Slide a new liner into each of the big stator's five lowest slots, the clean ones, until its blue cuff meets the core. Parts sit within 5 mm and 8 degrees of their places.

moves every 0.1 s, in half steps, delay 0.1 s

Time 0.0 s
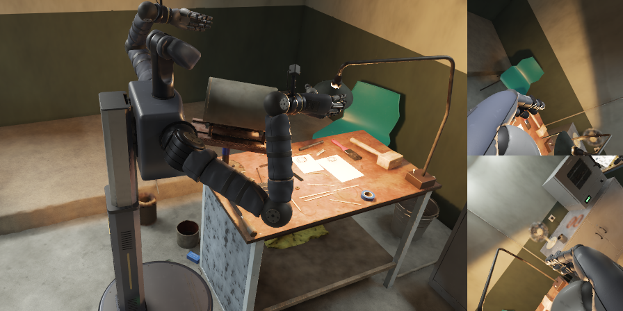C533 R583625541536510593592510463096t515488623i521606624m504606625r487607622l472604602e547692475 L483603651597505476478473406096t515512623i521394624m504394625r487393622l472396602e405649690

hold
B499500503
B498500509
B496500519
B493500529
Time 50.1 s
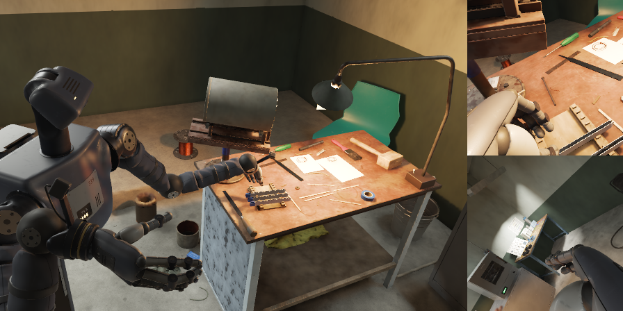C533 R488625372586510551550510414096t515488623i521606624m504606625r487607622l472604602e419692342 L553763608541591507517500401017t515469624i521437626m504437625r487437622l472435610e461733553

L526518505500496498500
L512508501
L502502500
L500500500500500500500
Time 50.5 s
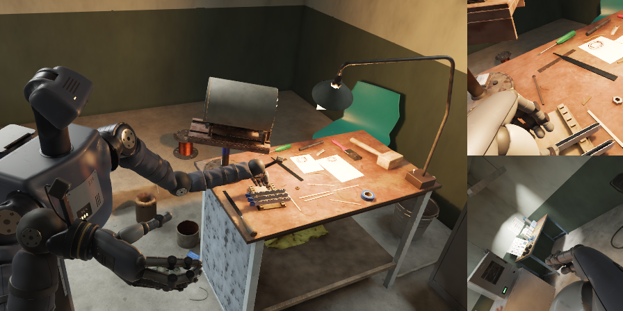C533 R488625372586510551550510414096t515488623i521606624m504606625r487607622l472604602e419692342 L559767609541591509519501402017t515469624i521437626m504437625r487437622l472435610e468730552

hold
hold
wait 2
L503514504
L509528507
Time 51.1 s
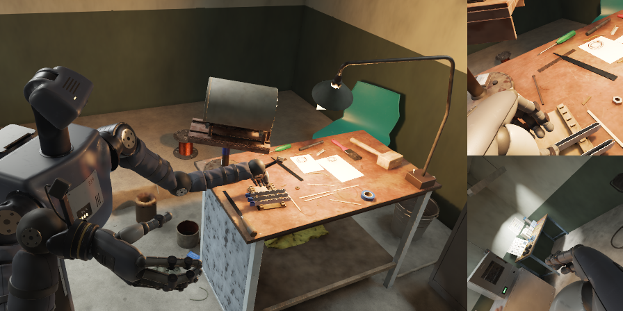C533 R488625372586510551550510414096t515488623i521606624m504606625r487607622l472604602e419692342 L559768609541591509519501402017t515469624i521437626m504437625r487437622l472435610e468729552

L509534505
L506532503
L504526500
L502516500
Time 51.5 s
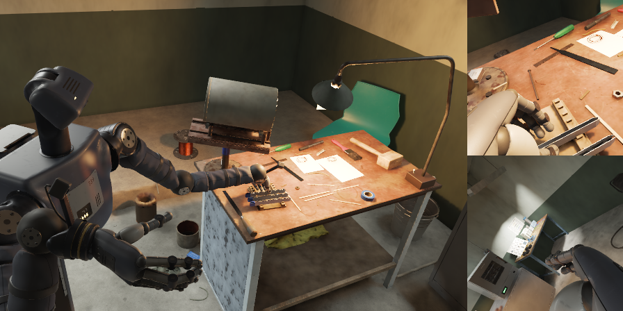C533 R488625372586510551550510414096t515488623i521606624m504606625r487607622l472604602e419692342 L561775610541591509519500402017t515469624i521437626m504437625r487437622l472435610e470728552

L500508500
hold
hold
Lt500496500i500505500m500504500r500505500l500506500
Lt500495500i500506500m500505500r500506500
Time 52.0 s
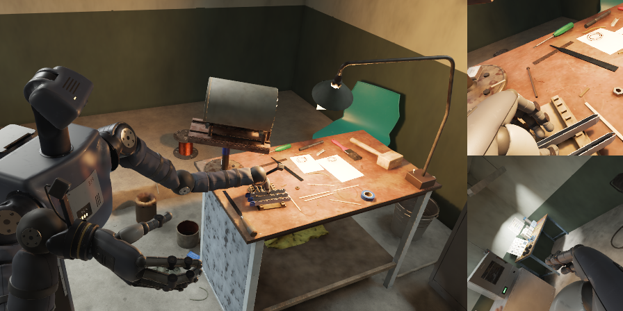C533 R488625372586510551550510414096t515488623i521606624m504606625r487607622l472604602e419692342 L561777610541591509519501402017t515469624i521437626m504437625r487437622l472435610e471728551

Lt500495500i500506500m500505500r500506500l501507499
Lt500495500i500506500m500505500r500506500l501507499
Lt500496500i500506500m500505500r500506500l500506500
Lt500501500i500502499m500505500r500506500
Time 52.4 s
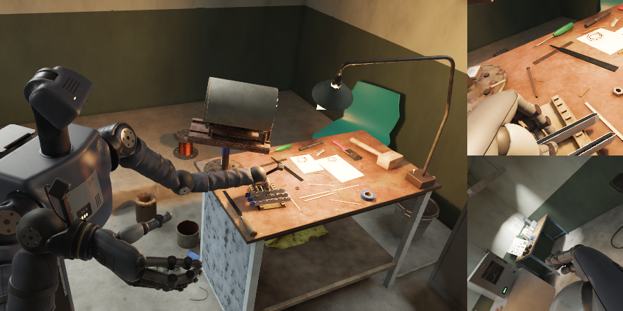C533 R488625372586510551550510414096t515488623i521606624m504606625r487607622l472604602e419692342 L561777610541591509519501402006t515464625i521443626m504443625r487443622l473443609e471728551

Lt500496499i499504499m500501500r500506499l500504500
Lt501489497i499505498m500500499r500504500
Lt501483494i499508497m500501498r501502499
Lt501482494i499509497m500503498r501503499
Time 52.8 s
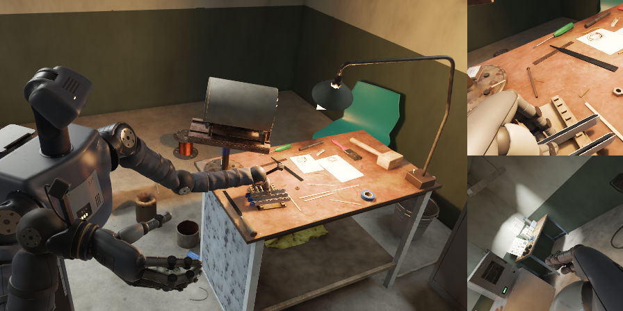C533 R488625372586510551550510414096t515488623i521606624m504606625r487607622l472604602e419692342 L561776610541591509519501402004t515465625i521445626m504446626r487448623l472448609e471728551

L500500500r501504498
L500490500t501485495
L500476500i500510496
L500462498m501503499
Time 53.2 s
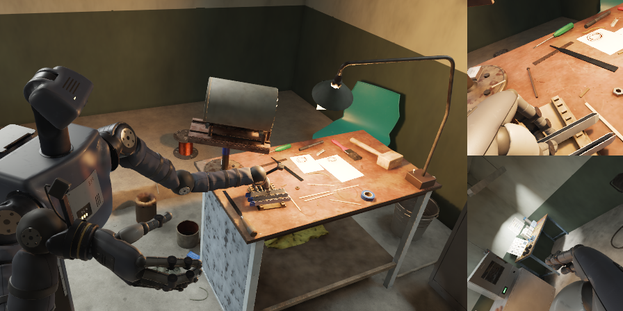C533 R488625372586510551550510414096t515488623i521606624m504606625r487607622l472604602e419692342 L561776610541591509519501402003t515463625i521445626m503446625r487448623l472449609e471728552

L500454500
L500468500
hold
L500500500
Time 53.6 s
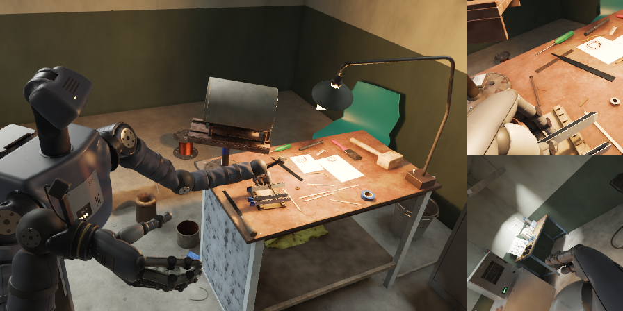C533 R488625372586509551550510414096t515488623i521606624m504606625r487607622l472604602e419692342 L561768610541591509519501402003t516463625i522445626m504446625r487449622l472449609e470728552

Lt499485494m500502499
L496498500
L476484495500504500500t499486495e471518511
L453468490500508498500t499487496i499509497m500501499
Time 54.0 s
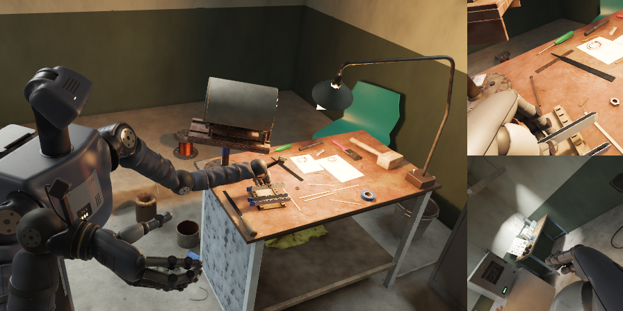C533 R488625372586510551550510414096t515488623i521606624m504606625r487607622l472604602e419692342 L561768610541591509519501402003t516463624i522445626m504446625r487449622l472449609e470728552

L431452488500510496500
L415442484500512496500t499487496i499508497
L409438483500514498500
L409438485500514498500t499488496m500501500
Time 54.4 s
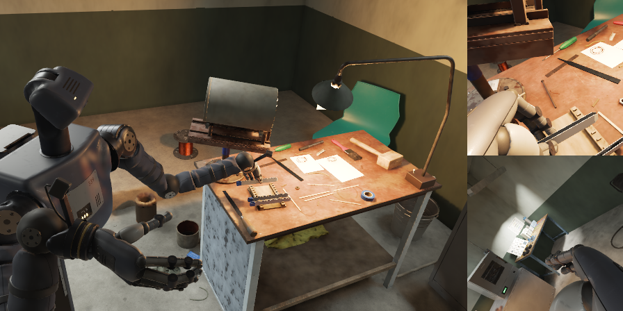C533 R488625372586510551550510414096t515488623i521606624m504606625r487607622l472604602e419692342 L547758607544590506512501401003t516463625i522445626m504446625r487449622l472449609e454736555

L411438487500512498500e422516515
L411438489500512498500e425510517
L410438491500514498500e430506514
L408438493500514498500e434504510
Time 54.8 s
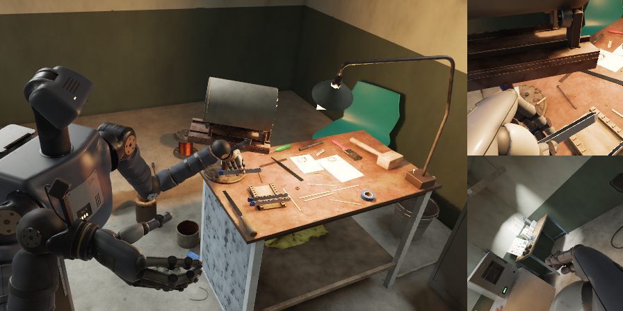C533 R488625372586510551550510414096t515488623i521606624m504606625r487607622l472604602e419692342 L528744604546589502503501400003t516463625i521445626m504446625r487449622l472449609e437740558

L410438497502512498500e438500511
L409438501500512498500e444498511
L408440507500512500500e448494512
L408440513502512500500e452492512
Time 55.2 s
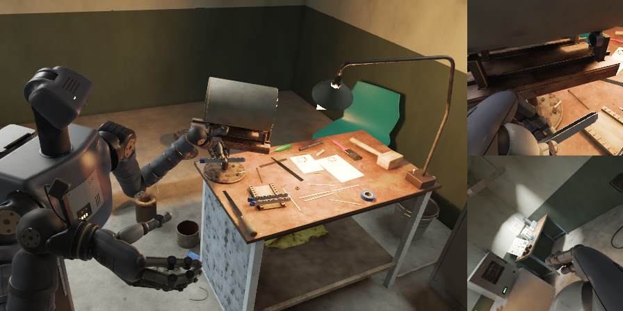C533 R488625372586509551550510414096t515488623i521606624m504606625r487607622l472604602e419692342 L508730603548588499493502400003t516463625i521445626m504446625r487449622l472449609e423741560

L409442521502510498500e456490513
L408446527502510498500
L410448531502510500500
L409452535504508500500
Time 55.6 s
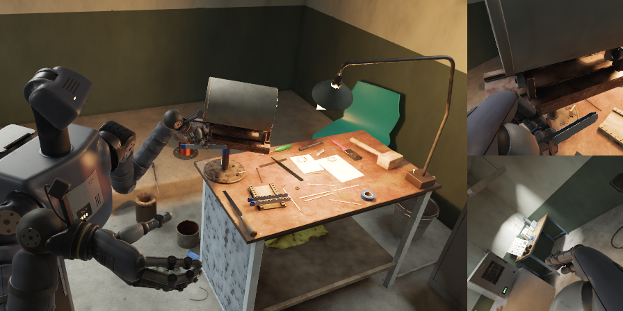C533 R488625372586510551550510414096t515488623i521606624m504606625r487607622l472604602e419692342 L487718608549587496485504401003t516463625i521445626m504446625r487449622l472449609e413739563

L410454542506506499500
L412454546506504499500e449472522
L419454555508502501500e436460531
L428452564510502501500t498488496e454460533
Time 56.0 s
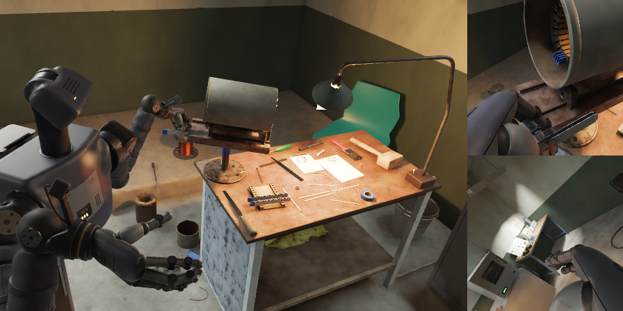C533 R488625372586510551550510414096t515488623i521606624m504606625r487607622l472604602e419692342 L468707617549587497480508402003t516463625i521445626m504446625r487449622l472449609e405735567

L461452576510498503500
L500458585507496507500
L545476582507494513500
L572494569504494517500
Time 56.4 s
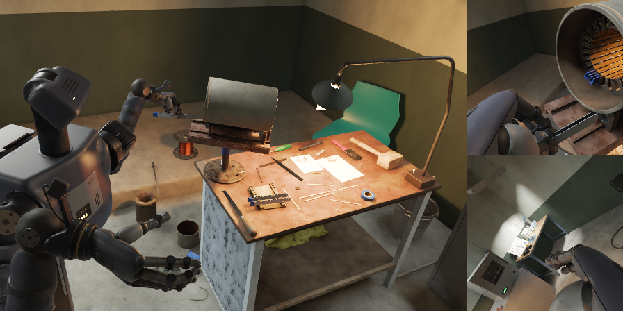C533 R487625372586509551550510414096t515488623i521606624m504606625r487607622l472604602e419692342 L459697633547588502479514403003t515463625i521445626m504446625r487449622l472449609e400725577

L577508550504494515500
L566514534503496512500
L546512516
L528506503
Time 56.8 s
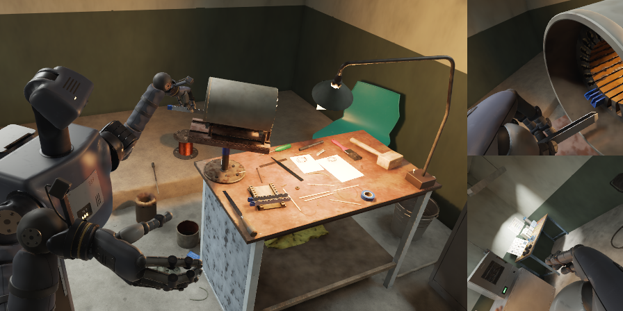C533 R488625372586510551550510414096t515488623i521606624m504606625r487607622l472604602e419692342 L473698645537593506481513403003t515463625i521445626m504446625r487449622l472449609e407716586

L512502499
hold
L500500500502500500500
hold
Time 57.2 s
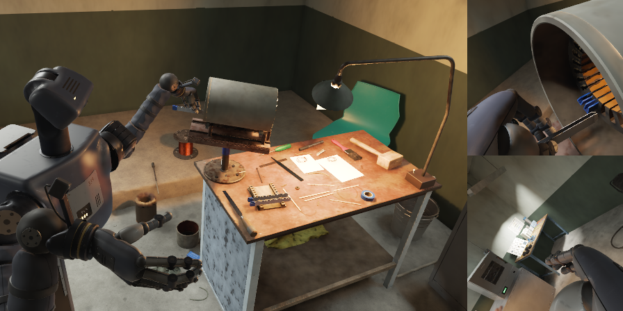C533 R488625372586510551550510414096t515488623i521606624m504606625r487607622l472604602e419692342 L477698645536593506481514403003t515463625i521445626m504446625r487449622l472449609e409715587

hold
L506502501498498500500
L510502501
L510502501
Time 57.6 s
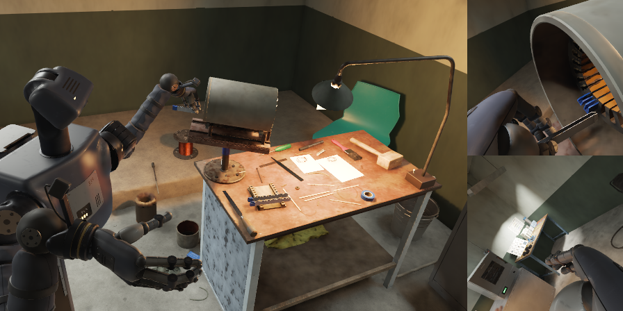C533 R488625372586510551550510414096t515488623i521606624m504606625r487607622l472604602e419692342 L478699645536593506482514403003t515463625i521445626m504446625r487449622l472449609e409715587

L510500501
L510500501
L510500499
L508502499t498488496i499507497r501504498
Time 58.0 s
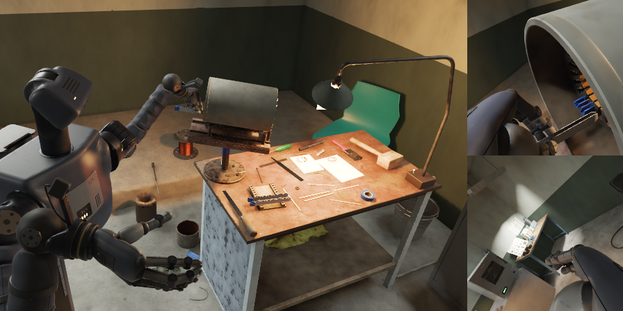C533 R488625372586510551550510414096t515488623i521606624m504606625r487607622l472604602e419692342 L480699646536593506482513403003t515463625i521445626m504446625r487449622l472449609e411715588

L508500499
L510500499
L510500499
L510500501
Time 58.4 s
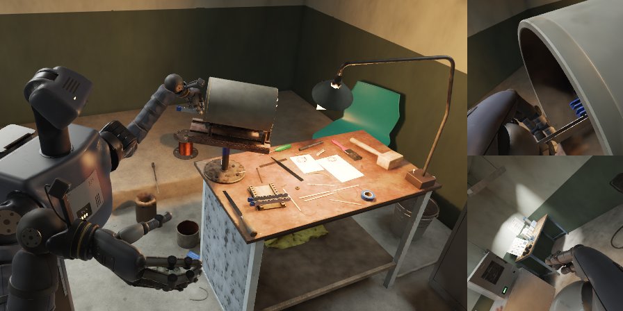C533 R488625372586510551550510414096t515488623i521606624m504606625r487607622l472604602e419692342 L482699645536593506482513403003t515463625i521445626m504446625r487449622l472449609e412715588

L508500501
L506500501
L502500500
hold
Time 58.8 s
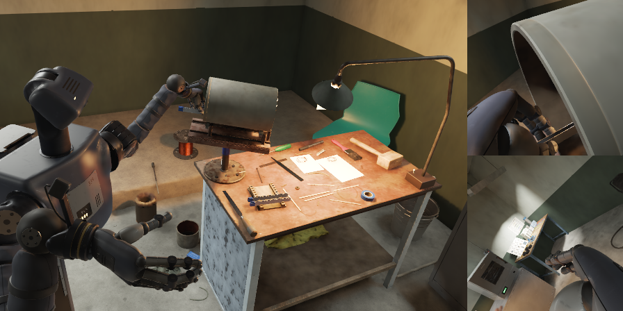C533 R488625372586510551550510414096t515488623i521606624m504606625r487607622l472604602e419692342 L484699645536593506482513403003t515463625i521445626m504446625r487449622l472449609e413714588

hold
L512502499e500494504
L528502499
L534502498
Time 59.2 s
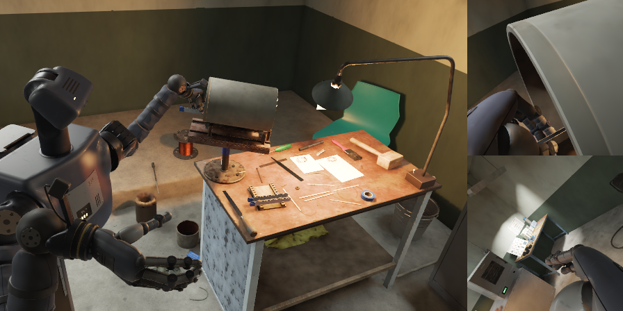C533 R488625372586510551550510414096t515488623i521606624m504606625r487607622l472604602e419692342 L486699645536593506482513403003t515463625i521445626m504446625r487449622l472449609e413714589

L531504498
L522502499
L512500501t498491497i500506498m499500500r501503499
L504500500t499497499i500502499m499500500r500501500
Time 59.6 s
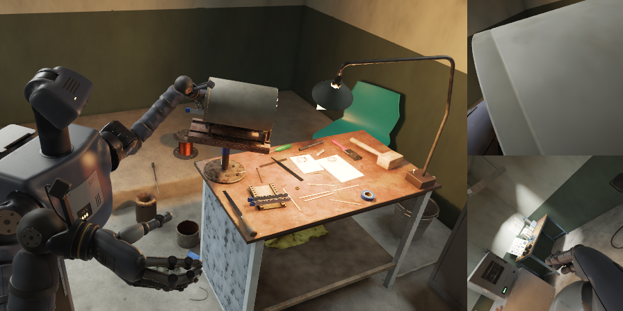C533 R488625372586510551550510414096t515488623i521606624m504606625r487607622l472604602e419692342 L492700645536593506482513403003t515463625i521445626m504446625r487449622l472449609e416712590

Lt500501500i500499500m500499500r500499500l500499500
Lt500502500i500498500m501498500r500498500l500497500
Lt500503500i500497500m501496500r500497499l500496500
Lt500504500i500496500m500495500r500496500l500495500
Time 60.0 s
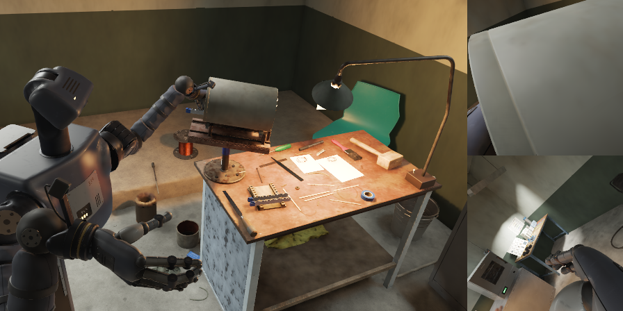C533 R488625372586510551550510414096t515488623i521606624m504606625r487607622l472604602e419692342 L492700645536593506482513403007t515466625i521443626m504444625r487447622l472447609e416712590

Lt500504500i500494500m500494500r500490499l500490500
Li500496500r500491500
Lt500501500l500493500
hold
